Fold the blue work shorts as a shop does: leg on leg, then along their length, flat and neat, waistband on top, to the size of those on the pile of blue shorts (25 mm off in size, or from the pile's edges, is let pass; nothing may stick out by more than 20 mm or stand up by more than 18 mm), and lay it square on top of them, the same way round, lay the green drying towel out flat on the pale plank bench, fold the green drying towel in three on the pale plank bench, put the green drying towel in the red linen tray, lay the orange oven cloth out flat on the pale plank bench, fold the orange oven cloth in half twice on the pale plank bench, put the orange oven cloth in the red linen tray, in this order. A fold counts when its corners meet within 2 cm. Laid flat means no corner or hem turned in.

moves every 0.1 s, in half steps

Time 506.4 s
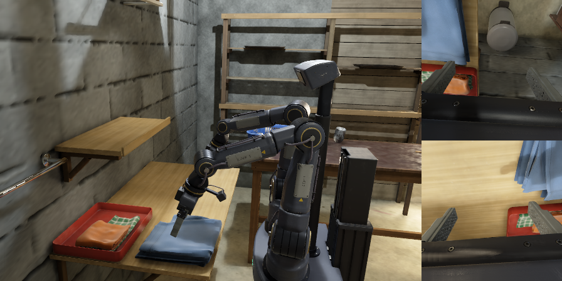C516 R497639607465593505483499401110e585563573 L476640487465593507483501402110e571562488

R531490526502500496500 L524490479498498497500
R517496515 L513494487
R507498505502500499500
hold
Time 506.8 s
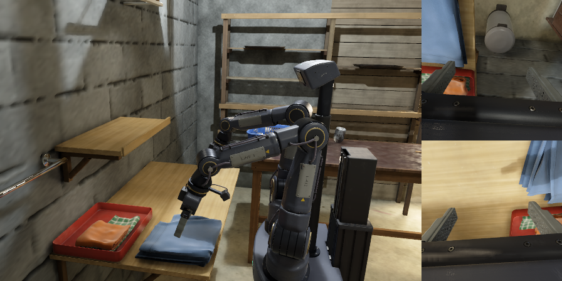C516 R500639610466594505483500401110e588563573 L479639484466594506483500401110e574563489

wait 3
R500498500
hold
hold
R500500500
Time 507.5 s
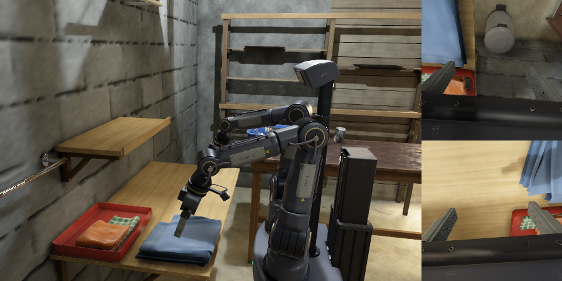C516 R500639610466594506483500401110e587563573 L478639484466594506483500401110e574563489

hold
hold
hold
L503500500
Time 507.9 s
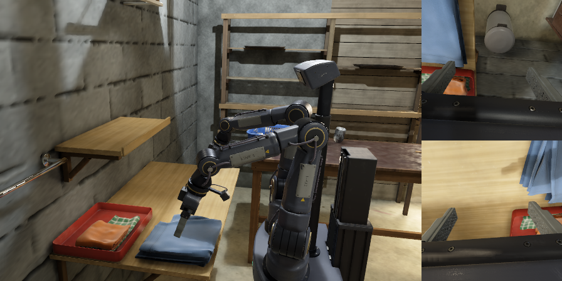C516 R500639610466594506483500401110e587563573 L479639484466594506483500401110e574563489

hold
hold
hold
hold
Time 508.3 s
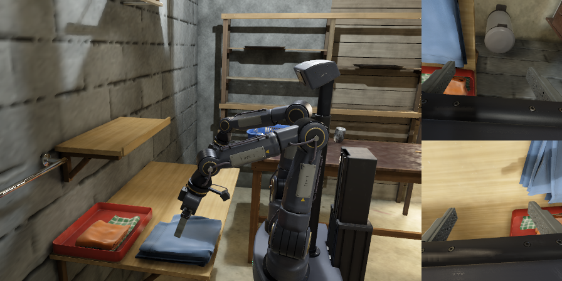C516 R500639610466594506483500401110e587563573 L479639484466594506483500401110e574563489

done
